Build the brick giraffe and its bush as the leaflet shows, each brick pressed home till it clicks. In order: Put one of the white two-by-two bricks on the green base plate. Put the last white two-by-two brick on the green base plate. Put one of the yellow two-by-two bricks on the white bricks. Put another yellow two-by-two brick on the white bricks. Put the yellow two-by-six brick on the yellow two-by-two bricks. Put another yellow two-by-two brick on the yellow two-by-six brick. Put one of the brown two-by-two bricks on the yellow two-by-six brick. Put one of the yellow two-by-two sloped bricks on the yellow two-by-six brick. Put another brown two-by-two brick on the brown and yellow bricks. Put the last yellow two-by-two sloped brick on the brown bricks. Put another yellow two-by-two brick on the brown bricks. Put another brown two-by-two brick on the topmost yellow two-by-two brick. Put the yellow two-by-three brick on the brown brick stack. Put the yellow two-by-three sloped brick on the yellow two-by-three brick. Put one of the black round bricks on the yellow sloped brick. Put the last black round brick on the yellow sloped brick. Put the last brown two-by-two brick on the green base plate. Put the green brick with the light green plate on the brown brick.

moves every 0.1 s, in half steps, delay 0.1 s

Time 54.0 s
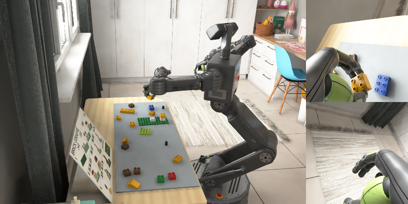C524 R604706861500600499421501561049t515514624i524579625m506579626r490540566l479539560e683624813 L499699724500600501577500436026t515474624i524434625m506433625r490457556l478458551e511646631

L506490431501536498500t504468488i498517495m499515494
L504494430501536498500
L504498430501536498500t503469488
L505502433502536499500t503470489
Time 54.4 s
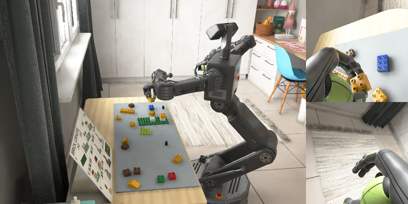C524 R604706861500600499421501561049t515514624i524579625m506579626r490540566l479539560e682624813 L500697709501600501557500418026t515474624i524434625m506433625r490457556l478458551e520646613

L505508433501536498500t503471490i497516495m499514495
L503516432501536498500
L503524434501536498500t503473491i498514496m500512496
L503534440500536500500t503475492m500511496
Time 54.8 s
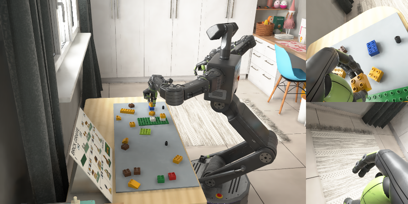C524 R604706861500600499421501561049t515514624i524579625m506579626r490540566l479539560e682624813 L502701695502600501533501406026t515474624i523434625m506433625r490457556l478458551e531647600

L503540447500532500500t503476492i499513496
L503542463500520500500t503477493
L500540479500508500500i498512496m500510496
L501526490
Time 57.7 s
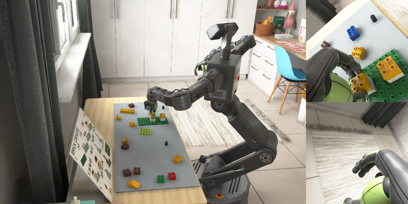C524 R604706861500600499421501561049t515514624i524579625m506579626r490540566l479539560e682624813 L502713685499600501517501402026t515474624i524434625m506433625r490457556l478458551e537650595

L501510498
L501520498t503473491i498514496m499512495
L501524498
hold
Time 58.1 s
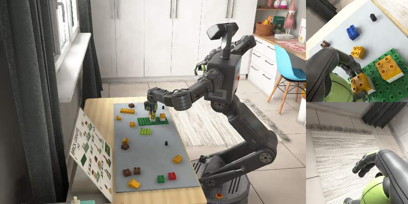C524 R605706861500600499421501561049t515514624i524579625m506579626r490540566l479539560e682624813 L502714685498600501517502402026t515474624i524434625m506434624r490457556l478458551e537650595

Lt503471490i498515496m500513496
hold
Lt503470489i497515495m500513495
L499514498t501484496i499508498m500507498
L497506497t499500500i501500500m499500500
L497500497t500502500i501498500m499498500
L497498497t500504500i500496500m499496500
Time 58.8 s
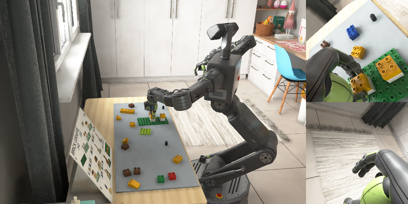C524 R605706861500600499421501561049t515514624i524579625m506579626r490540566l479539560e682624813 L502714685499600501517501402028t515476624i525433625m506433625r490457556l478458551e537650595

L497490497t500501500i499499500m500499500
L498476499t500502500i500498500m500498500
L492462506500502500500t500508500i500491500m501492500r500502504l500500503
L478452517500508500500i500491500r500501504l500501503e481486513
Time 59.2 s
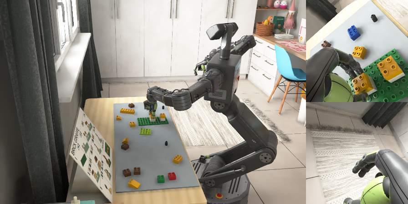C524 R604706861500600499421501561049t515514624i524579625m506579626r490540566l479539560e682624813 L502711685499600501517501401033t515478624i524430625m506430625r490457556l478458551e537649595

L458450529500512500500t500506500m500493500r500502507l501502506e461486532
L441456543500516500500l500501503e445490551
L430466552498520499500r500500503l500500503e435492566
L424476559500520500500r500500502l500500502
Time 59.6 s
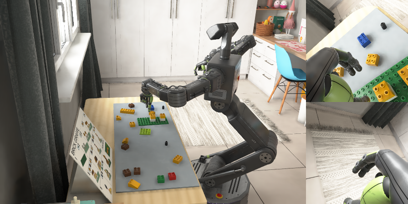C524 R604706861500600499421501561049t515514624i524579625m506579626r490540566l479539560e682624813 L492701692499600501507501400049t515485624i524422625m506422625r490459563l478460556e526647605

L422492558500518500500r500500502
L423504556500518500500
L425516557500518500500r500500502l500500501
L430530554500518500500
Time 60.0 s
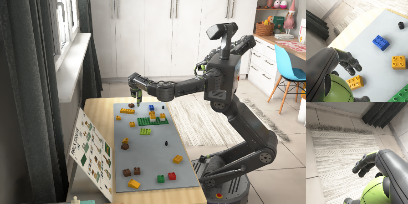C524 R604706861500600499421501561049t515514624i524579625m506579626r490540566l479539560e682624813 L478699704500600501494501400049t515486624i524422625m506421625r490459565l478460558e516648619

L436544548499518502500
L442554541499518502500l501501501
L458556529499514502500e484524581
L477548514
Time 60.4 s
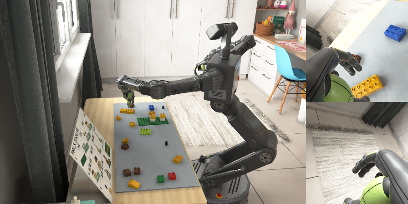C524 R604706861500600499421501561049t515514624i524579625m506579626r490540566l479539560e683624813 L462710716501600500479500402049t515486624i524422625m506421625r490459566l479461559e508655645

L489530501
L497512497
hold
hold
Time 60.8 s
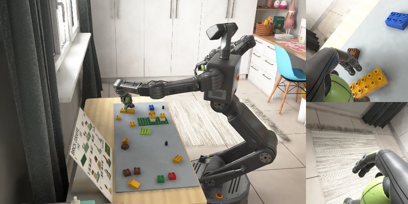C524 R604706861500600499421501561049t515514624i524579625m506579626r490540566l479539560e683624813 L460716717500600500477500403049t515486624i524422625m506421625r490459566l479461560e508657647

hold
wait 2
L501498496
hold
hold
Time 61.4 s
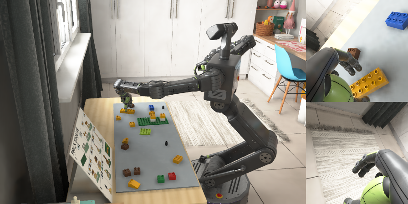C524 R604706861500600499421501561049t515514624i524579625m506579626r490540566l479539560e683624813 L460716717500600500478500403049t515486624i524422625m506421625r490459566l479461560e508657647

hold
L499514496
L499528496t500494500i499506500m501505500
L499524496t500488500i499512500m501511500
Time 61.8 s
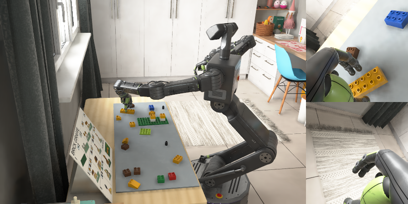C524 R604706861500600499421501561049t515514624i524579625m506579626r490540566l479539560e683624813 L460719717500600500478500403047t515485624i524423625m506422625r490459566l479461560e508659648

Lt500488500i500512500m500511500
Lt500490500i500506500m500510500
L501496498t500502500i500501500m500504500
L501484498t501495499i499505499m500502499r500500499
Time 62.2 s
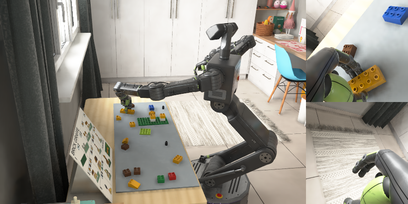C524 R604706861500600499421501561049t515514624i524579625m506579626r490540566l479539560e683624813 L460720717500600500478500403029t515476625i524432626m507432626r490459566l479461560e508660648

L501472496t502479494i499512497m499508497r500500497l500500498
L506458493t504465487i498517494m499513494
L513452491t504463485i498518493m499515493r500500497l501500497
L509466492t504464485i497520493m499518493r500500497l501499497
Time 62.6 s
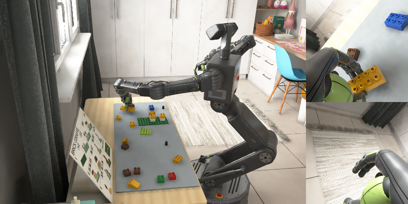C524 R604706862500600499421501561049t515514624i524579625m506579626r490540566l479539560e683624813 L461712716499600500478500403026t515474624i524434625m506433625r490459563l479461558e508656644

L504488495r500500497
L501498498501500498500t504465486m500517493r500500497l500500498
Lt504468488i498519494m500516494r500500497l500500498
Lt503471490i498517495m500514495l500500498
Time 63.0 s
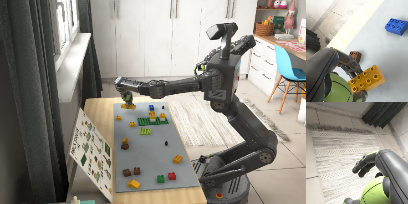C524 R604706861500600499421501561049t515514624i524579625m506579626r490540566l479539560e683624813 L462711715500600500478500403025t515474624i524434625m507433625r490460560l479461554e508655644

L503496497t503476492i498514496m499511495r500499497l500499498
L511482491500496500500t502479494i498512497m499510496l500499498
L522466482500492500500t502482495i498511497m499509497e506478458
L545452469500488500500r499499498l500499499e518466426
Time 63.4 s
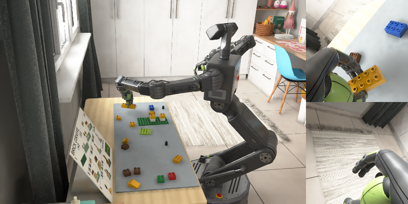C524 R604706862500600498421501561049t515514624i524579625m506579626r490540566l479539560e682624813 L464707714500600500480500402026t515475624i524434626m506433625r490459557l479459552e509653639

L567446457502484501500t502482495i499511497m500508497l500499499e529462402
L579450450502480501500t502478494i499513496m500510496r499499499e538468399
L584460448501480498500t503475492i498515495m500512495r500499499
L585472446501480498500t503473491
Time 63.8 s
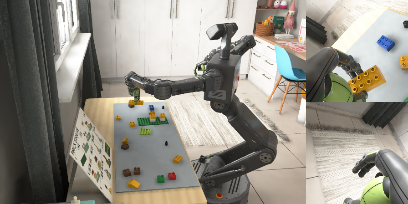C524 R604706861500600499421501561049t515514624i524579625m506579626r490540566l479539560e683624813 L480697704499600500494500400026t514475624i524434626m506433625r490458556l478458551e517646618

L587482444501480498500m499512495
L589496445501480498500t503471490i498515495m499513495
L587508446502480501500i498516495
L582528449502480501500
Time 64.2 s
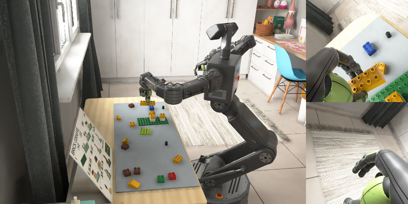C524 R604706861500600499421501561049t515514624i524579625m506579626r490540566l479539560e682624813 L499696692499600501510501400026t514475624i523434625m506434625r490457556l478458551e531646600

L571544456501482498500
L546548472t503472490i499515495m500512495
L520542487t503473491
L506526495
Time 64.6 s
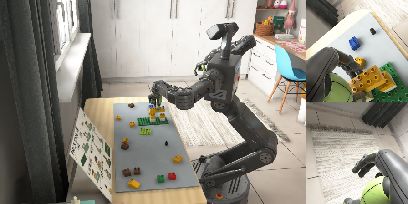C524 R605706861500600499421501561049t515514624i524579625m506579626r490540566l479539560e682624813 L510705686499600501518502402026t514475624i524434625m507433625r490457556l478458551e540648592

Lt503474492i497514496m499512496
Lt503475492i497513496m499511496
L500498500500498500500t503476492
Lt503477493
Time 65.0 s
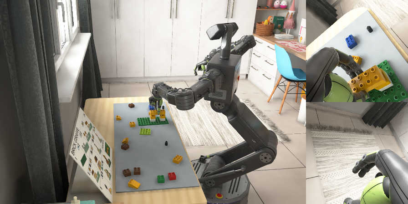C524 R604706861500600499421501561049t515514624i524579625m506579626r490540566l479539560e682624813 L510706686499600501518501402026t514475624i523434626m506433625r490457556l478458551e540648592

Lm499510496
hold
hold
L496500499t503476492m500511496
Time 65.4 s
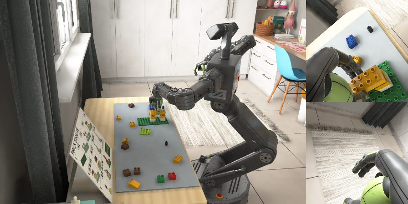C524 R604706861500600499421501561049t515514624i524579625m506579626r490540566l479539560e682624813 L510706686499600501519501402026t514475624i523434626m506433625r490457556l478458551e540648592

L496502501
hold
Lt503474492i499515496m500512496
hold
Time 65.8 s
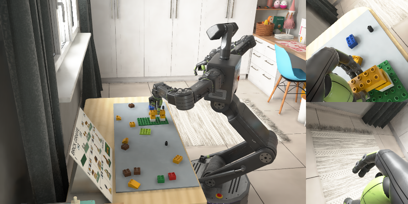C524 R604706861500600499421501561049t515514624i524579625m506579626r490540566l479539560e682624813 L510707686499600501519501402026t515475624i524434626m507433625r490457556l478458551e540648593

hold
L500504500
L499508502501500498500t503477493i497513496m499511496
L499508502t503478494i497512496m499510496
